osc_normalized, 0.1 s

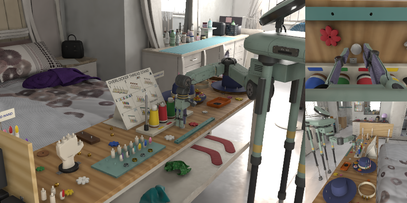R 563 227 32, 0 0 -100, -31 95 0, 40. Base. Camera -827 1458 786, 76 -56 -32, -59 -81 0

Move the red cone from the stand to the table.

[0.024, 0.017, 0.129, 0.000, 0.000, 0.000, 0.33, 0.000, 0.000, 0.000]
